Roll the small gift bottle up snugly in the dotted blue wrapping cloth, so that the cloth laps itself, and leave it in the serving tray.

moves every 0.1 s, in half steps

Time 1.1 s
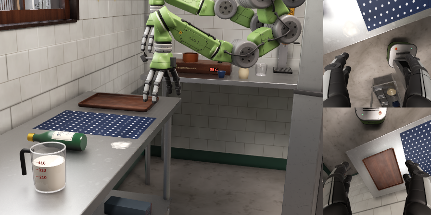C515 R497552706500600500443500418126t518426647i518574647m482574647r482426647e572508697 L503580590500600500557500582126t518574647i518426647m482426647r482574647e574545606

R504498501 L502498501
R497508489t500506500i500494500m500494500r500506500 L508498485500494500500
R487524471t500512500i500489500m500489500r500511500 L514498458500484500500
R480536456i500489500m500489500r500511500 L523498432500476500500
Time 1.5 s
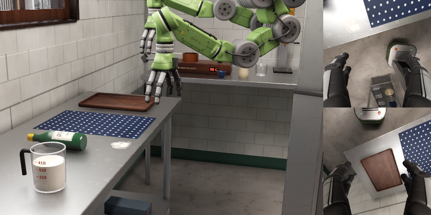C515 R495556702500600500443500418115t518435647i518566647m482566647r482434647e570509696 L505580584500600500551500586126t518574647i518426647m482426647r482574647e574545606

R481540449t500509499i500489499m500489499r500511499 L533500415500468500500
R484538448t500506500i500489500m500489500r500511500 L543500408498464501500
R489538449t500506500i500490500m500490500r500510500 L549498408498464501500
R496538445t500506500i500495500m500495500r500505500 L557496414498464501500
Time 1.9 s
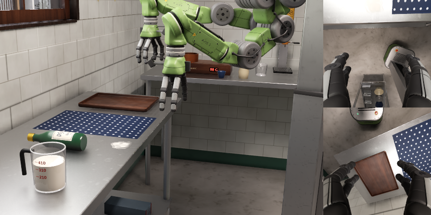C515 R491564692501600500443501418097t518442647i518555647m482555647r482445647e567514690 L513581567500600501530500596126t518574647i518426647m482426647r482574647e575546603

R505538440t500506500i500496500m500496500r500504500 L563496418498462501500
R513538433t500498500i500496500m500496500r500504500 L563498426499466498500
R520538427t500503501i500487500m500487500r500513500 L560498436499470498500
R519526444t500502500i500499500m500499500r500501500 L544498458498480499500
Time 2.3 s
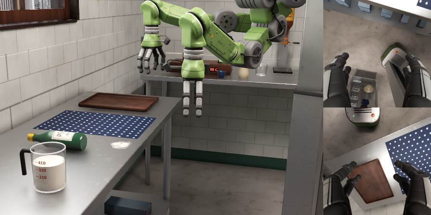C515 R493573676500600500443500418084t518446647i518546647m482546647r482454647e569521683 L527580549500600501502499600126t518574647i518426647m482426647r482574647e576545601

R510512476t500505500i500497500m500497500r500503500 L520500483
R503502497t500502500i500506500m500506500r500494500
L501498504500500500500
hold
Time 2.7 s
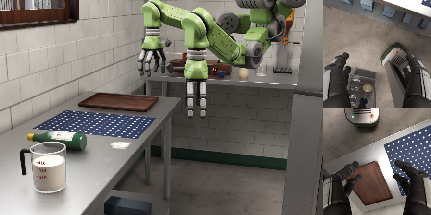C515 R493574674500600500443500418085t518449647i518550647m482550647r482450647e570523682 L528580548500600500501500600126t518574647i518426647m482426647r482574647e576546601

hold
hold
hold
R506496500 L504498501
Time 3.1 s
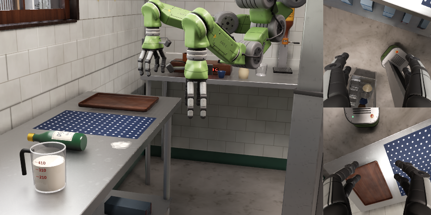C515 R494574674500600500443500418085t518449647i518550647m482550647r482450647e570523682 L528580548500600500501500600126t518574647i518426647m482426647r482574647e576545601

L504498501
hold
R504498501
hold
hold
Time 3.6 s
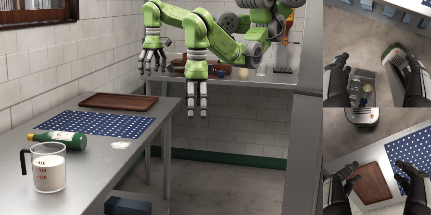C515 R494574674500600500443500418085t518449647i518550647m482550647r482450647e570523682 L528580548500600500501500600126t518574647i518426647m482426647r482574647e576545601

B502504502
B505510507
B508519512
L497502497 B511527517
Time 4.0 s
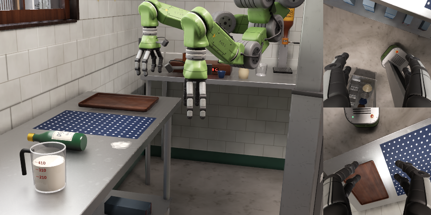C515 R489573668500600500445500417085t518449647i518550647m482550647r482450647e565523678 L526580543500600500498500600126t518574647i518426647m482426647r482574647e573546598

B514534521
B517540526
B519546529
B520551532
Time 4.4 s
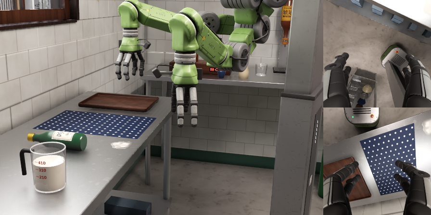C515 R469574645500600500452500412085t518449647i518550647m482550647r482450647e547523664 L516580524500600500490500600126t518574647i518426647m482426647r482574647e561545584

B521553534
B522555536
B523556536
B523557536
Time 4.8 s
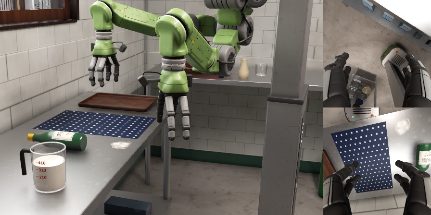C515 R448574613500600500462500408085t518449647i518550647m482550647r482450647e523523640 L508580497500600500479500598126t518574647i518426647m482426647r482574647e546545562

B522555534
B521552533
B519547530
B518542527
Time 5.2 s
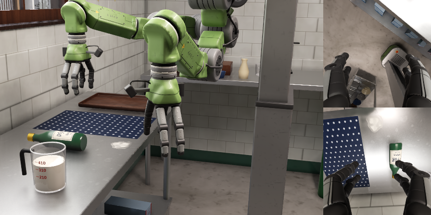C515 R431574582500600500471501404085t518449647i518550647m482550647r482450647e503523616 L502581473500600501470499595126t518574647i518426647m482426647r482574647e533545541

B515537524
B513530520
B510523515
B506515509
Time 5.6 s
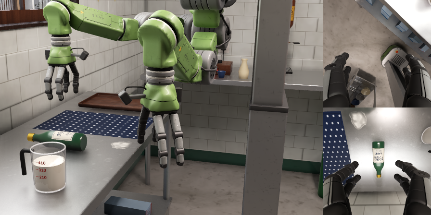C515 R424574566500600500476500403085t518449647i518550647m482550647r482450647e492523601 L500581460500600501465499594126t518574647i518426647m482426647r482574647e527545528

B503507504
hold
hold
hold
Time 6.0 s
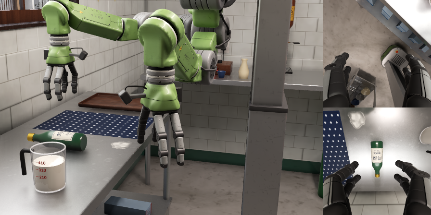C515 R423573564500600500476500403085t518449647i518550647m482550647r482450647e491523599 L501580459500600500464500593126t518574647i518426647m482426647r482574647e526545526

hold
hold
hold
hold
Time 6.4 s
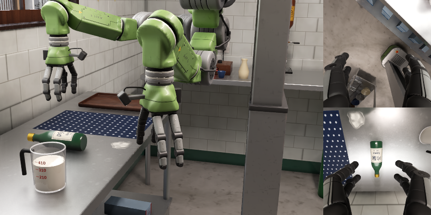C515 R423574563500600500476500403085t518449647i518550647m482550647r482450647e491523598 L500580458500600500464500593126t518574647i518426647m482426647r482574647e526545525

hold
hold
hold
R502506501e498506499 L502506501e499508498
